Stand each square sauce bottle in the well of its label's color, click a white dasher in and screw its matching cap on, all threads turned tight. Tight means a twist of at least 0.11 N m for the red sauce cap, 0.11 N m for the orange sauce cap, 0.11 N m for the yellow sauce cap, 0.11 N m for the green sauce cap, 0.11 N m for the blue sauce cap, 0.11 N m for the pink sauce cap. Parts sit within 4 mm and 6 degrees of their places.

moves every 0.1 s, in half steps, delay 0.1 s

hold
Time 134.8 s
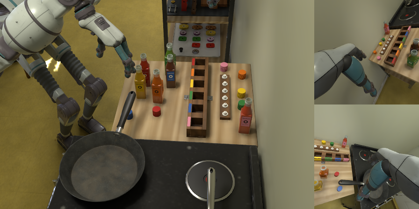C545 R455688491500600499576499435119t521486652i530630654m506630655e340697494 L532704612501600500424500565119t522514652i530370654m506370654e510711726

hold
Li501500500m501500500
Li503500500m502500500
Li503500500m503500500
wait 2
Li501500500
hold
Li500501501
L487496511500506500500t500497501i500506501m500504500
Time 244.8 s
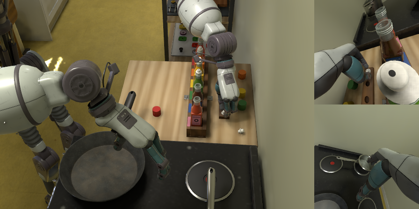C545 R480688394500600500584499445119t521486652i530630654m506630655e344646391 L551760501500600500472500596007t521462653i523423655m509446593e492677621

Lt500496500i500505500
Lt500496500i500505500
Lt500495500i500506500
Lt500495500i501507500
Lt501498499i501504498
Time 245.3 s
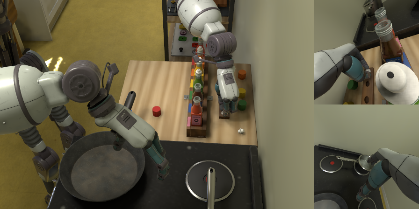C545 R480688394500600500584499445119t521486652i530630654m506630655e344647391 L551760501500600500472500596001t521458654i524428656m509446593e492677621

Lt501494498i501508497m500500498
L501500502t501489496i502511495m500501496
L501474502t501488496i502513495
L501440502i502513496m500500496
L498404499t502490497i502511497m500500496e506454516
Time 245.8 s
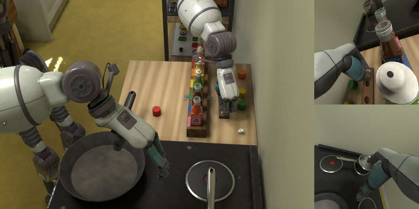C545 R480688394500600500584500445119t521486652i530630654m506630655e344647391 L551759501500600500472500596000t521457653i524431655m509447589e492676622

L490390499t502494499i501507498m500500496e506446518
L486382498t502495499i501506498m500500496e505446520
L482384499m500500496e503452519
L467390500t501492498i501507498e500454523
L451400499t501491498i501508498m500499497e497458526
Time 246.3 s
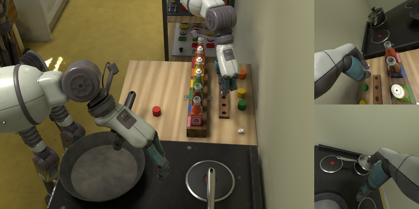C545 R480688394500600500584500445119t521486652i530630654m506630655e344647391 L548730501501600500472501596000t521457653i524431655m509446583e493664627

L421436500t501490497i501509497e494470531
L402474501t502489497i502511496m500499498
L413502500t502488497i502512496m500499498
L440514499
L471516499
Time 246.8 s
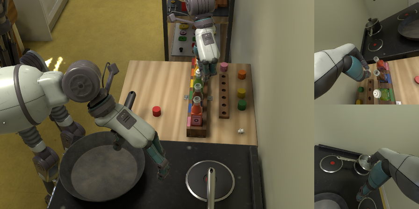C545 R480688394500600500584499445119t521486652i530630654m506630655e344647392 L529716501502600500472501596000t521457653i525431655m509445580e491657635

hold
Lt501493498i501509497
Lt501496499i501506498
Lm500500501
L498500499m500500502
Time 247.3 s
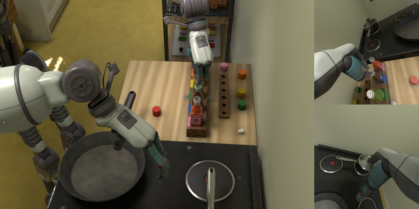C545 R480688394500600500584499445119t521486652i530630654m506630655e344646392 L525718501501600500472500596000t521457653i524431655m509444579e491658636

L498500499i501505498
L498500499
hold
hold
L498504499498500499500t502494498i501506498
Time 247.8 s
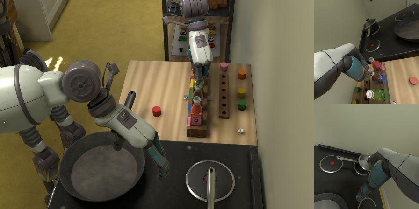C545 R480688394500600500584499445119t521486652i530630654m506630655e344646392 L525718501501600500472500596000t521457653i525430655m509444581e491658636

L496508499496500499500t502493498
L496512501
L499514502m500500499
L502520501
L500526500
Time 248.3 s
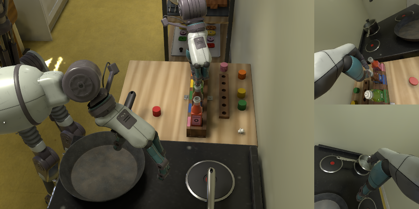C545 R480688394500600500584499445119t521486652i530630654m506630655e344646392 L524720501501600498472502596000t521457653i525430655m509444581e490659637

L498534499t502492498i501508498
L500534500t500494498i501507498m500500499
L504516499t499497499i500504499
L502510501t499504501i499496501m500501513
Li500499501
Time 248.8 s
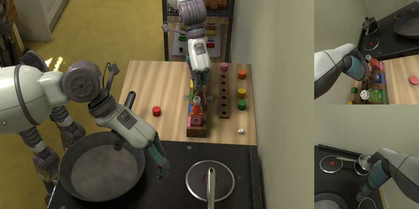C545 R480688394500600500584499445119t521486652i530630654m506630655e344646391 L524726500501600498472502596000t522452652i526436653m509444579e490662637

Lt499499500m500500510
L502492501t500492498i501507498m500500499e502488501
L502480501t501486496i502512495m500500496
L500470500
L500470500m500500496
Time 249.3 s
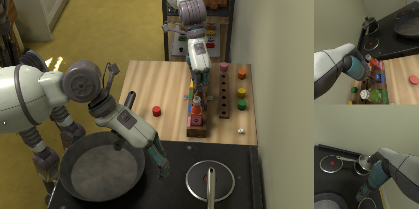C545 R480688394500600500584500445119t521486652i530630654m506630655e344647391 L524725500501600498472502596000t522452652i526436654m509446589e490660637

L500482500m500500496
Lt499501501i499498501m500500506
L502500499t500501501i499497501
Lt500497499i500502499m500500504
Lt501495498i501505498m500500496
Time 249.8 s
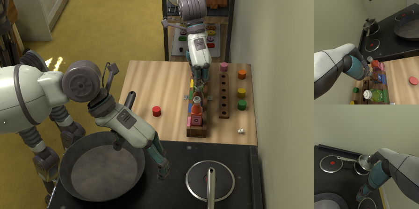C545 R480688394500600500584499445119t521486652i530630654m506630655e344647391 L524721500501600498472502596000t521452653i525434655m509446591e490659637

Li501504499m500501496
L499492502i500504499m500500496
L500482500t500495499i500505499m500500496
L500474500t501494499i501506498m500500496
L500472500t501493498i501507497m500500496
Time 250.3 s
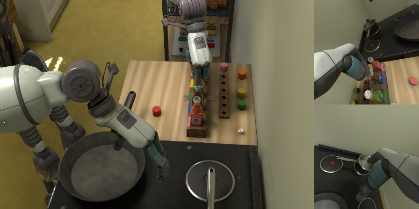C545 R480688394500600500584499445119t521486652i530630654m506630655e344647391 L524719501501600498472502596000t521451652i525435654m509446586e490659637

L500480500t501491497i501508497m500500496
Lt501490497i501509497m500499497
L500500500t500497499i500502499m500500496
Lt500499500i500501500m500499499
Lt500500499i501500500m500500502
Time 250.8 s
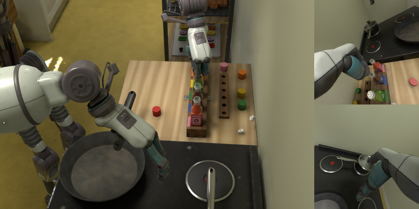C545 R480688394500600500584499445119t521486652i530630654m506630655e344647391 L524715500501600498472502596000t521451653i525435654m509445580e491657637

Li500501500m500500504
Lm500500504
Lt501498500
L502500501t501493499i501506498m500500502
Lt502487497i502512496m500500499
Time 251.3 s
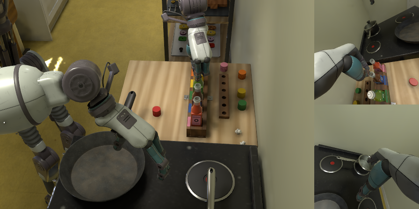C545 R480688394500600500584499445119t521486652i530630654m506630655e344647391 L524715500501600498472502596000t521452652i525435655m509445584e490657637

Lt502490497i502510496m500500496
Lt500499499i500502499
L502498499t500500499i501500500
L515492490501506498500t500504500i499495501m500500502
L530486479501512496500t500512501i498486501m500500507
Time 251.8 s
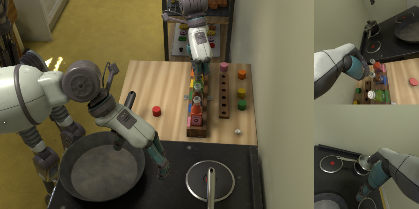C545 R480688394500600500584499445119t521486652i530630654m506630655e344647391 L525715500501600498472502596000t521452652i525435654m509445581e491657637

L550492466503522490500t500517501i497481500m500500508e515496452
L566504455504530486500t500515501i498484500m500500508e517500436
L575518450502534484500m500500506e516512426
L575526452501534482500t500503500m500500503e514520425
L570540456501536482500m500500502e509528428
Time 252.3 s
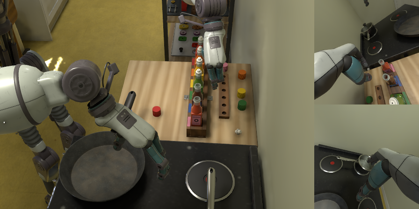C545 R480688394500600500584499445119t521486652i530630654m506630655e344646392 L539714492509600499493501600019t521469653i523415655m509446591e494658623

L562554461499536481500e506538431
L554566467497536481500e501544440
L545576473497534481500e497548448
L534586480496534482500e493554455
L524588486494536482500e489556462
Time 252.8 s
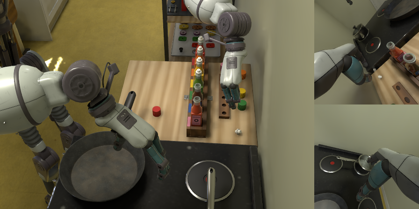C545 R480688394500600500584499445119t521486652i530630654m506630655e344647391 L555729482524597493526501597020t521470653i523414655m509446593e496668606

L517590492494536482500e487558470
L511586497494532484500e486554476
L504574499493526488500e486546482
L502556501494520490500
L500530500498512493500
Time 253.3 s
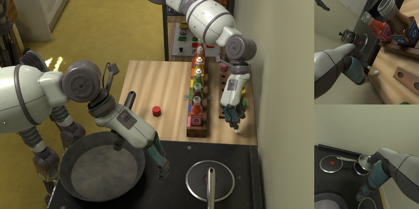C545 R480688394500600500584499445119t521486652i530630654m506630655e344647391 L560752479533592479553500585020t521470653i523414655m509446593e493682597

hold
hold
hold
L500512500
L500524500500502500500
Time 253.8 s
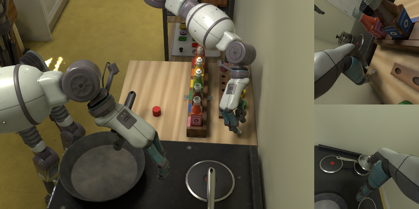C545 R480688394500600500584499445119t521486652i530630654m506630655e344646392 L560755479534591477558499582020t521470653i523414655m509446593e492685596

L500530500
L502526499
L501526498
L500526500
L499518502
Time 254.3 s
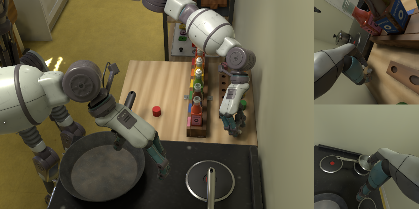C545 R480688394500600500584499445119t521486652i530630654m506630655e344646392 L561762478534591476558500581020t521470653i523414655m509446593e490688594

hold
Lt500499500
hold
Lt500498500i500502500
L500506500t501495500i501506500
hold
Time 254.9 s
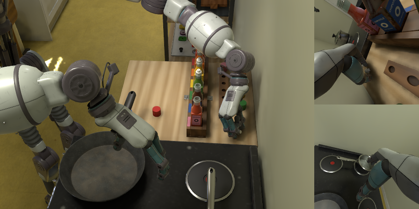C545 R480688394500600500584499445119t521486652i530630654m506630655e344646392 L560764479534591476558500581019t521469653i522414655m509446593e490690593

Lt500495500i501506500
L503508503t500496500i501507500
L503508503t500496500i501508500
Lt500496500i501509499
Lt500496500i502511499
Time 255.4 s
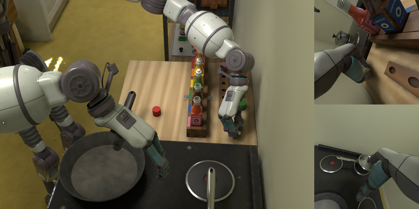C545 R480688394500600500584499445119t521486652i530630654m506630655e344646392 L560763478534591475559500581010t522462653i523418656m509446593e490690593

Lt500496500i502511499
Lt500499499i501507498
Lt500496499i501510497m500500498
L505506503t501493498i502512496m500501496
L503500503
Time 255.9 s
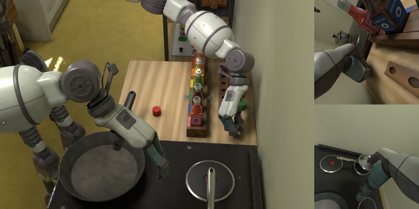C545 R480688394500600500584499445119t521486652i530630654m506630655e344647392 L560763478534591475559500581006t521460653i523422656m509446593e490690593

L503492503t501492498m500500496
L503484503m500500496
L502476501t501495499i501506499m500500496
L498474499t501496499i501505499m500500496e507482506
L498484499m500499497
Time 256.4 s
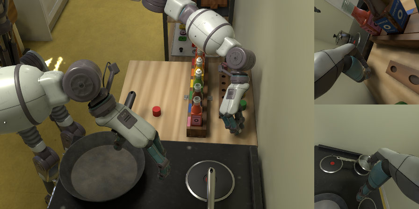C545 R480688394500600500584499445119t521486652i530630654m506630655e344646391 L561761479534591476558499581004t521460653i524425655m509446586e491688594

Lm500499499
Lm500500501
hold
L500494500499500502500
L498468499503492505500
